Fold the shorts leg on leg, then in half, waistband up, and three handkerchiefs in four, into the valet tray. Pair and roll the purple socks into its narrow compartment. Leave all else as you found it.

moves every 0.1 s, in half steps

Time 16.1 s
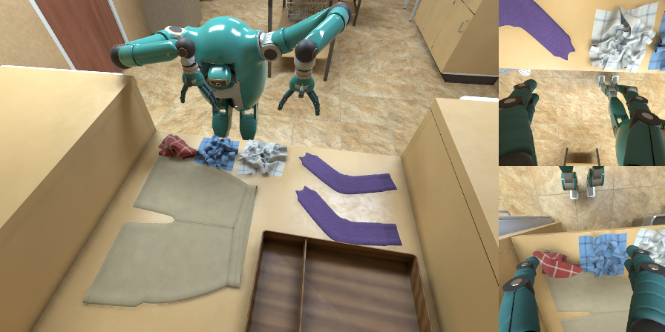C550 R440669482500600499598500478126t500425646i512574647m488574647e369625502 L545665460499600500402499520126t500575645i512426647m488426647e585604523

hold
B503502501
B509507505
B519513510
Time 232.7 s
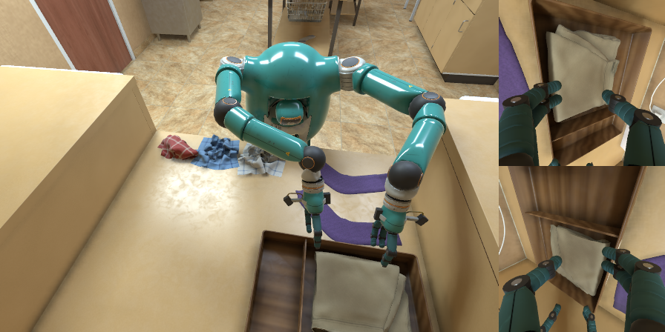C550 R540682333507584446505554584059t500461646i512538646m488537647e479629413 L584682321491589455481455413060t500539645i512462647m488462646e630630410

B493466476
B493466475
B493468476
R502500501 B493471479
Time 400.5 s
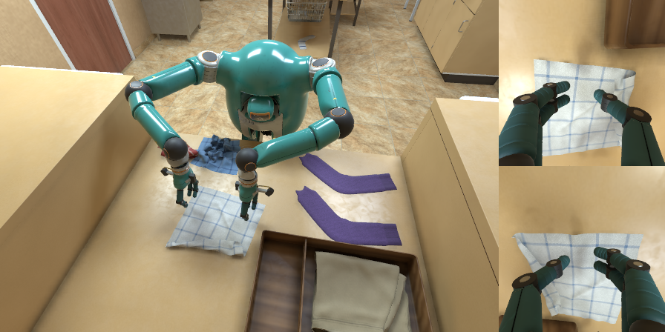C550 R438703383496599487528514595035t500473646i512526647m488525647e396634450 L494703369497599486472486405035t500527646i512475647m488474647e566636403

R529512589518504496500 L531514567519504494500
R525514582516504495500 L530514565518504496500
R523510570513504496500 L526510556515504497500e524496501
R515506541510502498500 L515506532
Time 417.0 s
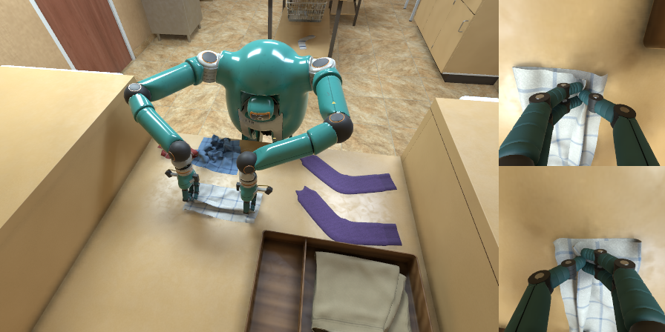C550 R436714388497599486521515597000t500496641i512507645m488507645e393639453 L493714375497599487480487403000t500505642i512493645m488493645e565640402

R494498472t500481504i500515502m500515502 L495498475t500518503i500485501m500485501
R495498470t500490503i500508502m500508502 L494498472498500499500t500510503i500492502m500492502
R494500468t500491501i500509501m500509501 L494498468t500509501i500491501m500491501
R493500465t500496500i500504500m500504500 L493498465497500501500
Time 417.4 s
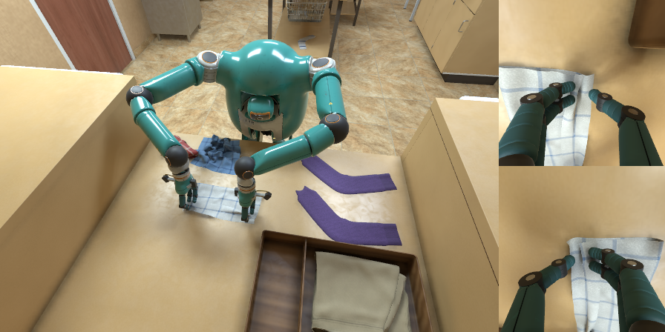C550 R435714382497599486521515597020t500481646i512518647m488518647e396640451 L492714369498599487480486403020t500519646i512482647m488482647e562641403

R494500468t500496500i500504500m500504500 L492500467t500504500i500496500m500496500
R494498472497500501500t500497500i500503500m500503500 L494500472t500503500i500497500m500497500
R496498482 L496498482
R496496489i500502500m500502500 L498496490t500502500i500498500m500498500
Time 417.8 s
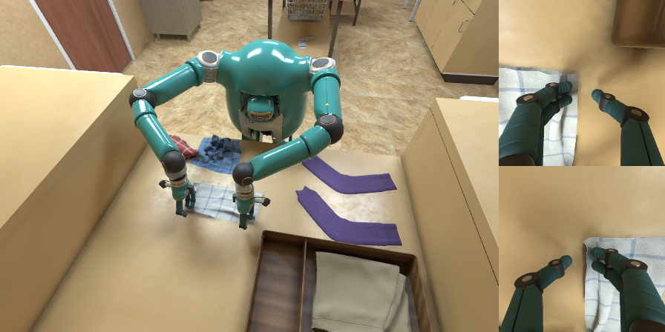C550 R434714376497599485521515597029t500476646i512523647m488523647e398641448 L490714363497599486480486403029t500524646i512478647m488478647e559642403

R499492497t500499500 L500492496
R500486500t500499500 L500486500
R499480502 L499480502m500499500
R501474503501500498500t500499500i500501500m500501500 L501474503t500501500i500499500m500499500
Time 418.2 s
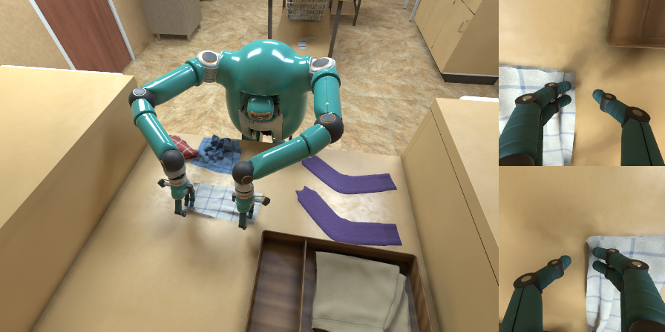C550 R434711376497599485521516597031t500475646i512524647m488524647e398640448 L490711363497599486480485403031t500525646i512476647m488476647e559640403

R503470504503500499500 L501472503
R502468505t500499500 L501470503m500499500
R501470507 L500470504503500499500
R500472509e496478504 L500470504
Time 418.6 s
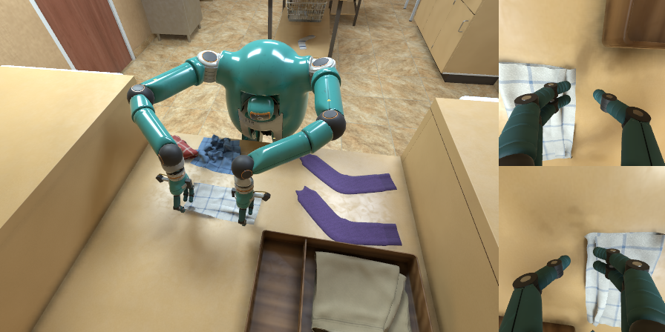C550 R434704377497599486521515597033t500474646i512524647m488524647e398637449 L490705364497599486480486403033t500526646i512476647m488475647e560637403

R500482504 L501482503
L502494501
hold
R500500500
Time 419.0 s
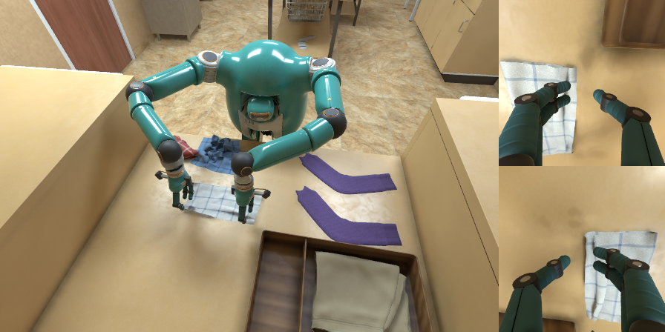C550 R434702377497599486521514597033t500474646i512525647m488525647e398635449 L490702364497599487480487403033t500526646i512476647m488475647e560636403

R503500504 L498500504
R514502516503500499500 L493502519503500499500
R525504526505500498500 L486504536505500498500
R531508531507500499500 L484506546507500499500
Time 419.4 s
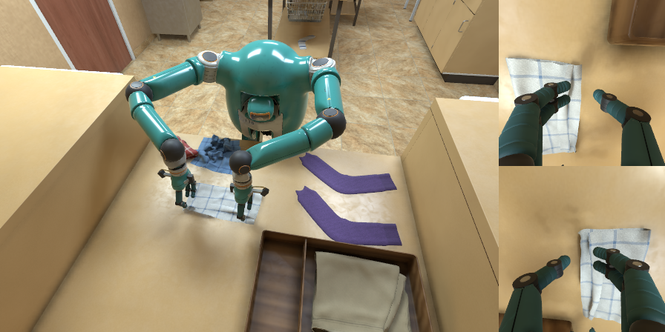C550 R437702380498599488521513597033t500474646i512525647m488525647e397635449 L489703368498599489480489403033t500526646i512476647m488475647e559636403

R533510532507500499500 L484510546507500499500
R530514533507500499500 L485514544507500499500
R528518530508500497500t500501500 L486518540508500497500t500499500m500501500
R521520524508500497500 L490520533508500497500
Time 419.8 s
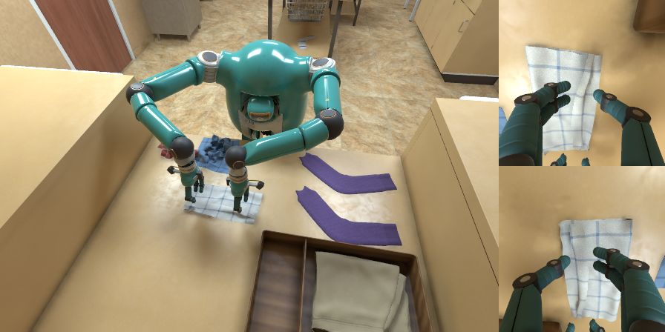C550 R443705387498600493521507597033t500474646i512525647m488525647e398636449 L486705377499600494479494402033t500526646i512476647m488475647e558637403

R517522520508500497500 L494524526508500497500
R512526517507500499500 L497526519507500499500
R506530514 L500530513
R503534508 L502534510
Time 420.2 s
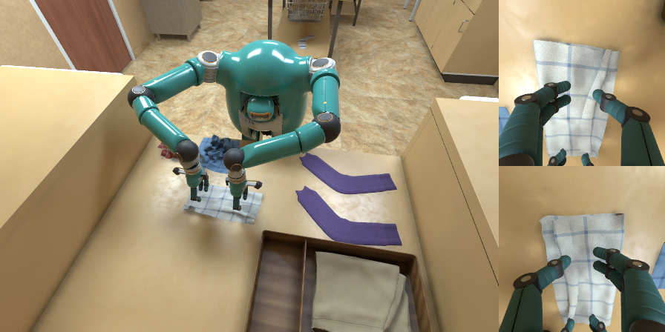C550 R446711391499600497521503598032t500475646i512525647m488525647e398639448 L485711382500600499480499402032t500525646i512476647m488476647e556641403

R500534504 L502534505
R501522503 L501522503
R500508500 L500508500
R500500500
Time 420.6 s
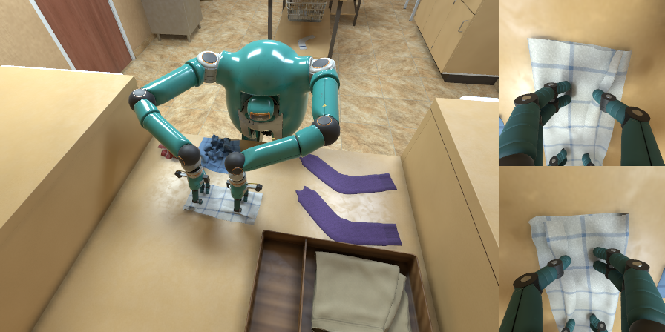C550 R446715392499600497521503598032t500475646i512525647m488525647e398641448 L485716383500600498480498402032t500525646i512476647m488476647e557643403

hold
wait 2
R500502500 L500502500
R500504500 L500504500
R500506500 L500506500
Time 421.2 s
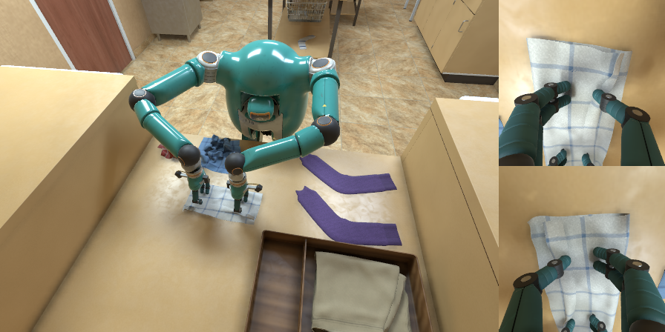C550 R446716392499600497521503598032t500475646i512525647m488525647e398642448 L485716383500600499479499402032t500525646i512476647m488476647e557643403

R500506500 L500508500
R500506500 L500508500
R500506500 Lt500501500
L501508498
R500506500
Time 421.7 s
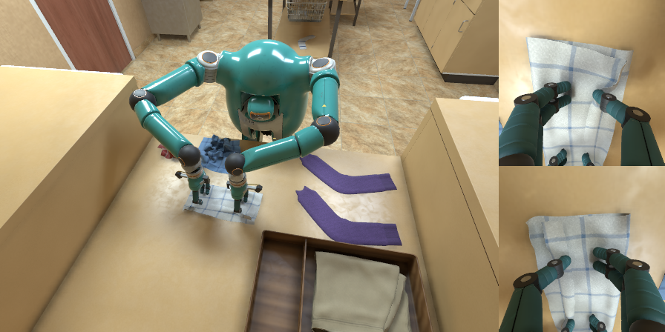C550 R446717392499600497521503598032t500475646i512524647m488524647e398642448 L485717383500600499479499402031t500525646i512476647m488476647e556644403

L501506498m500499500
hold
hold
L501506498500500500500
Lt500501500
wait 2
R499506497500500500500t500497500i500503500m500503500 Lt500504500i500498500m500496500
R500506496m500504500 L500506496i500497500
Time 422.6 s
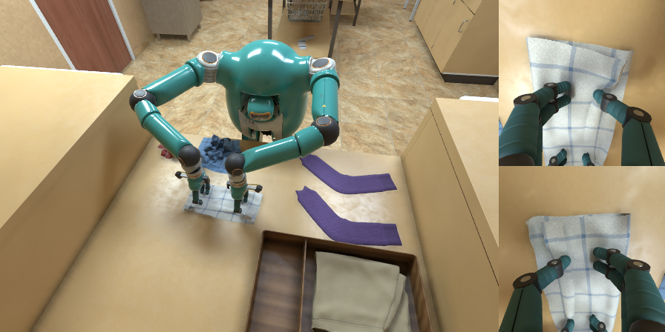C550 R446717392499600498521502598034t500474646i512525646m488525646e398642448 L485717383500600499479499402033t500526645i512475646m488476646e556644403

R498504495501500498500t500494499i500506500m500506500 L501506494500502500500t500507500i500494500m500493501
R499504493t500494500i500506501m500506501 L499506493t500506500i500494500m500493501
R499504493500500500500t500493500i500508501m500508501 L499506493t500508501i500492501m500491501
R498504495t500495500i500507500m500507500 L500506496m500491501
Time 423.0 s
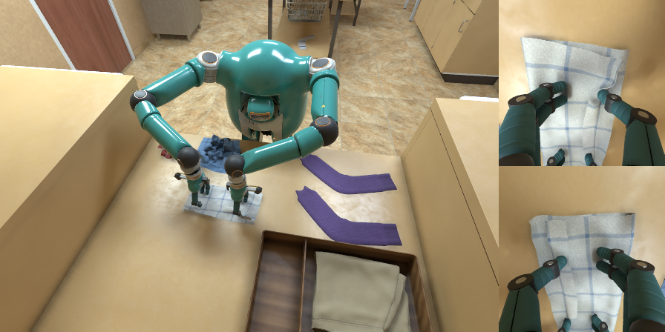C550 R446717391500600498521502598043t500469645i512529646m488529646e399642447 L485717382500600499479499402045t500532645i512470646m488471646e556644403

R498504495t500493500i500509500m500509500 L500506496t500504500i500492500m500490500
R498506495i500508500m500508500 L500506496t500501499i500492500m500491500
R498506495i500509500m500509500 L500508496t500502499i500491500m500489500
R498504495i500508500m500508500 L500506496t500502500i500492500
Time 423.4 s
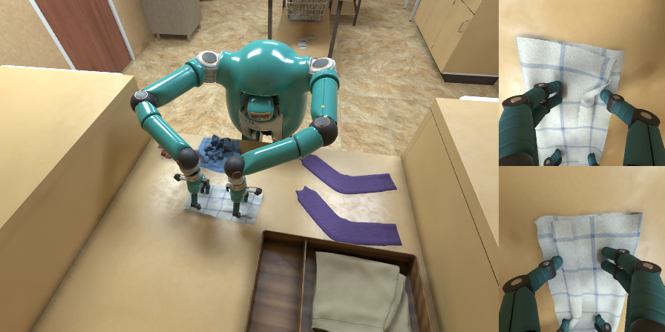C550 R446717389500600498521502598057t500463645i512536646m488537646e399643447 L485717380500600499479499402056t500536645i512463646m488463646e555644403

R498504495t500497500i500509500m500509500 L499506497t500504500i500491500m500491500
R498506495i500507501 L497506496i500493501m500493501
R498506495t500496501i500508501m500508501 L498506495t500505501i500492501m500492501
R498506495 L500508496
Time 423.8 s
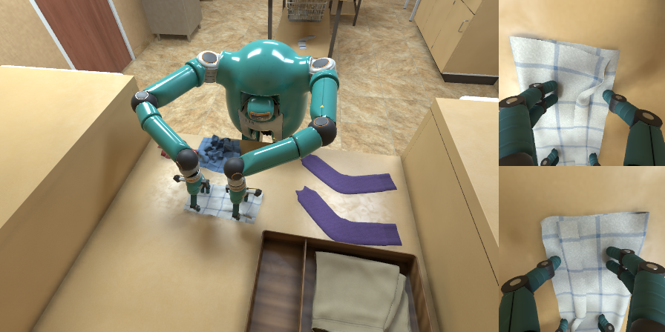C550 R445717388500600498521502598069t500459646i512544646m488545646e400643446 L484717379500600499479499402068t500541646i512455646m488455647e554644403

R498506495t500495500i500508500m500506500 L500508496t500505500i500493500m500493500
R500506496i500506500 L499508497
R500506496t500495500i500507500m500506500 L498506495t500505500i500493500m500493500
R498506495500500500500m500504500 L498506495t500506500
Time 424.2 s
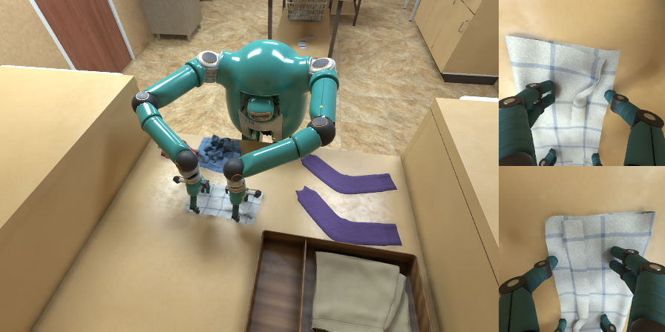C550 R445717387500600499521501598078t500454646i512550646m488550646e401643446 L484717378500600500479500402075t500543646i512451646m488451646e554645404

R498506495t500495500i500506500m500505500 L498506495t500509500i500493500m500493500
R498504495t500494500 L498506495t500510500
R496504494t500491500i500506500m500505500 L499506493t500513499i500494500m500493500
R496506494t500490499 L499506493t500514499i500495500m500494500
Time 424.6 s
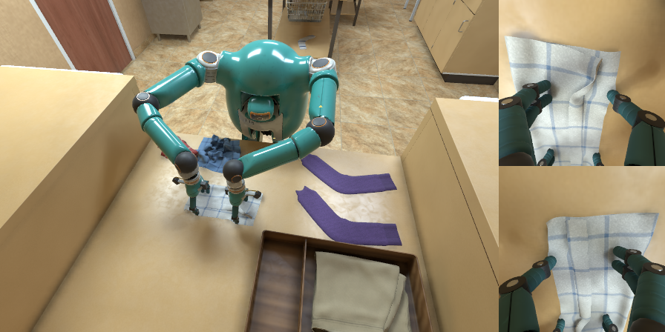C550 R445717386500600499521501598085t500452646i512554646m488554646e401644445 L484717377500600500479500402085t500548646i512446646m488446646e553645404

R497506492t500488499i500506500m500505500 L497506492t500516499i500494500m500492500
R497506492t500487499 L497506492t500515499i500495500
Rt500488499 L499506493t500513498
R498506495t500489499 L500508496t500499500i500499500m500498500
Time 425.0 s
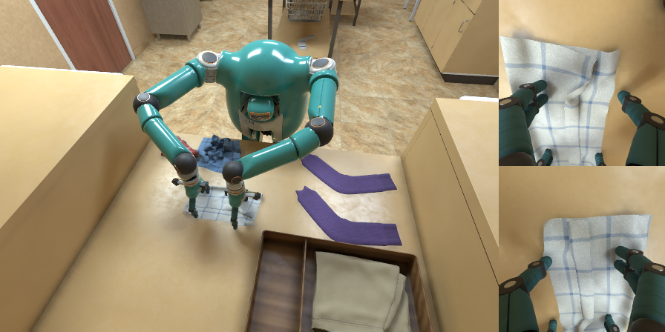C550 R445717385500600500521500598094t500445646i512557646m488557646e402644445 L484717376500600500479500402106t500564644i512441646m488440646e552645404

Rt500491498i500502500m500501500 Lt500493501i500501500m500501500
Lt500492501i500503500m500502500
R498506499t500502500i500498501m500498501 Lm500503500
Rt500509501i500493501m500493501 Li500504501m500504500
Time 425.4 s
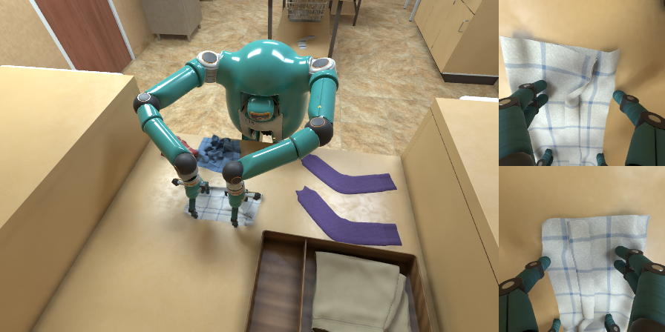C550 R445717385500600499521500598094t500445645i512556647m488557647e402644444 L484717376500600500479500402097t500556645i512441646m488441646e552645404

Rt500515501i500489501m500489501 Li500505501m500505500
Rt500516500i500486501m500487501 Li500506501m500505501
Li500507501m500505501
Rt500504499i500493500m500493500 Li500507501
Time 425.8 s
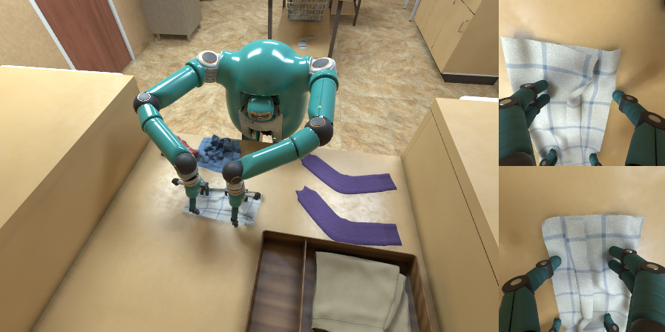C550 R445717385501600500521500598069t500461646i512547647m488548647e402644444 L484717376500600500479500402094t500555645i512443646m488444646e552645404

Rt500499500m500497500 Li500505501m500505501
Rt500497500i500498500 Lt500494501i500508501m500508501
Rt500487500i500506500m500505500 Lt500488501i500512501m500512501
Rt500485500i500510500m500509500 Lt500499500i500503500m500503500
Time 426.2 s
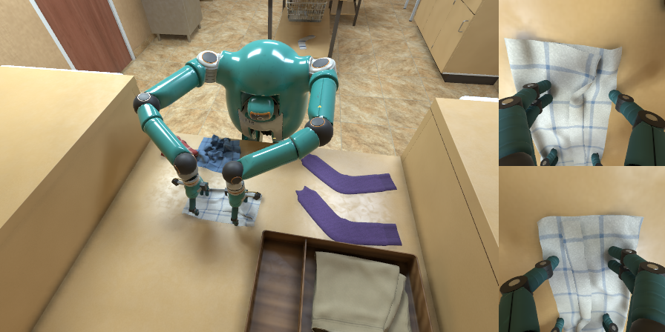C550 R445717384500600499521501598077t500453646i512548647m488548647e402644444 L484717376500600500479500402082t500548646i512448647m488449647e552645404

Ri500511499m500509499 Lt500505499i500499500m500498500
Ri500509499m500508499 Li500497500
Ri500506499m500506499 Lm500497500
Ri500504500 L500506500498500499500
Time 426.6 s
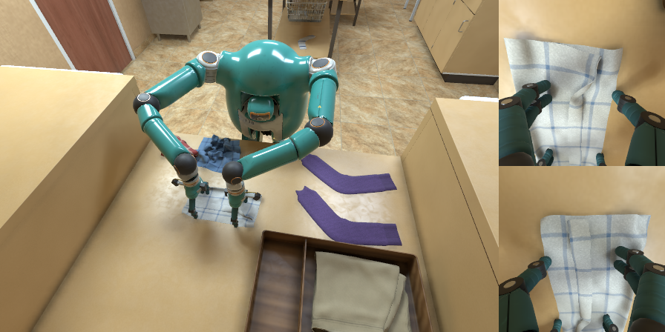C550 R445717384500600499521501598094t500445646i512556646m488556646e402644444 L484717375500600500479500402091t500555645i512446646m488447646e552645404

Rm500502500
R499504502496500503500i500501501m500500501 L499506502495500502500
R500502504491500504500t500502500i500498501m500498501 L501504503490500502500t500498500i500502500m500501500
R501504507489500504500t500503500i500496501m500496501 L502504505490498502500t500495501i500503501m500503501
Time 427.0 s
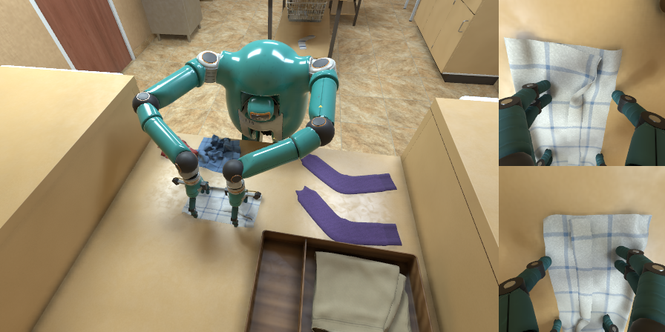C550 R445716385499600496521504598094t500446646i512557646m488557646e402643445 L484716376500600497479497402090t500554645i512447646m488447646e553645404

R500506509492500503500t500513500i500488501m500488501 L501506507493500501500t500497500i500503500
R501508507t500522499i500482501m500482501 L501506507495500502500t500498501i500503501m500503501
R499510506t500524498i500480500m500480500 L501508507t500491500i500508500m500508500
R499508506t500518497i500482499m500482499 L501508507t500498500i500505500m500505500
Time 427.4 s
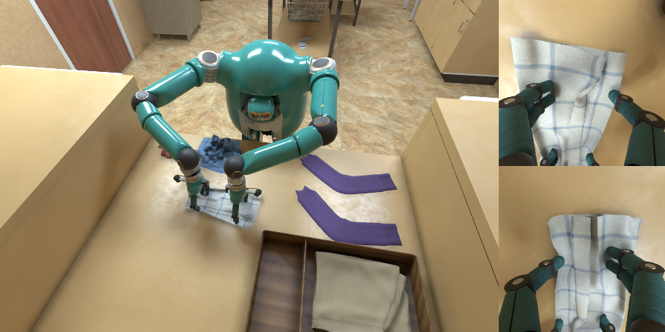C550 R445716386498600494521506598061t500465645i512544647m488544647e400643446 L484716377499600495480495402080t500549646i512451647m488452647e555644403

R497506505t500513497i500484498m500484498 L501508507t500499499i500505500m500505500
R498506504t500515496i500481497m500481497 Lt500500499i500504500
R500504504t500508499i500488499m500488499 L501506503t500498500
R499504502500500500500t500502501i500494500 L501506503500500500500t500497500
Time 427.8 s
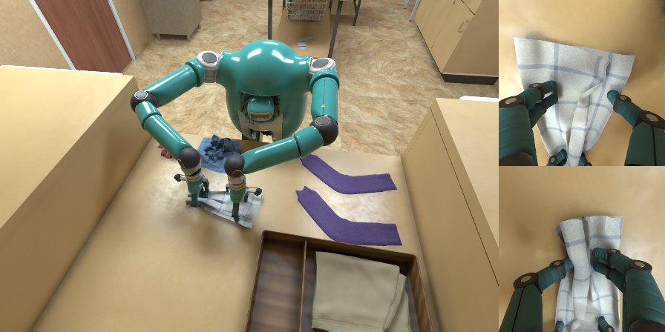C550 R445717388498600493521507598023t500482642i512523645m488523645e399643447 L484716378499600495480495402073t500546645i512456646m488456646e555644403

R498504499503500499500t500498502i500498501m500498501 L499508502503500499500t500495500i500506500m500505500
R499506497505500498500t500498502 L500508500505500498500t500499500i500501500m500501500
R500506500507500499500t500498502i500500501m500500501 L499508497505500498500t500499500
R500506500505500498500i500501501 Li500499501m500499501
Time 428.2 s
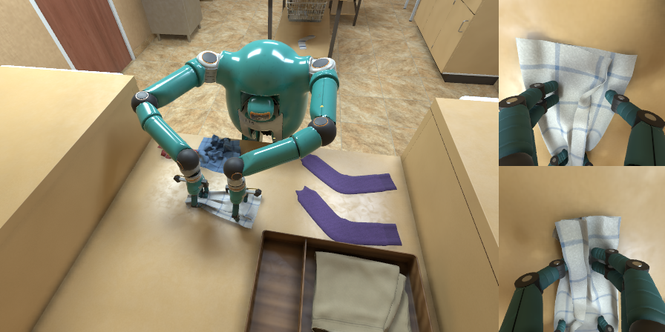C550 R445717388499600497521503598025t500479644i512521645m488522645e400643446 L484717379500600498479498402069t500544645i512458646m488458646e554644403

R499506497503500499500m500501501 Lt500502500i500497501m500497501
Rt500495501i500505501m500505501 L500506500500500500500t500503500i500497501m500497501
R500506496t500497501i500503501m500502501 L499506497i500497500m500496500
R498506495t500488501i500511501m500511501 L498506495t500504500i500494500m500493500
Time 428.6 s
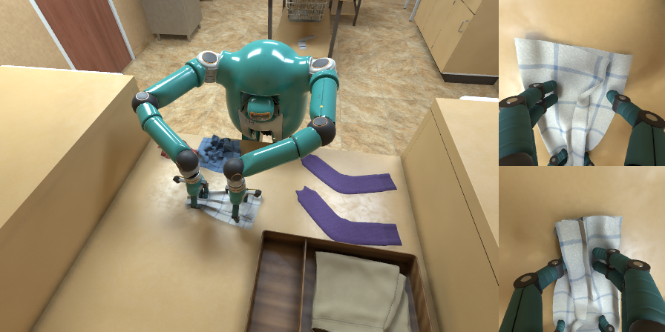C550 R445717387499600498521502598031t500475645i512524646m488524646e401643446 L484717378500600499480499402074t500546645i512455647m488455647e554645404

R498506495t500494500i500504501m500504501 L498506495t500502500m500494500
R498506495t500490500i500512501m500512501 L498506495t500505500i500491500m500491500
R500508496t500498500i500508501m500507501 L498506495t500502500i500494500m500494500
R498508495t500491500i500517501m500516501 L500506496t500505500i500491500m500490500
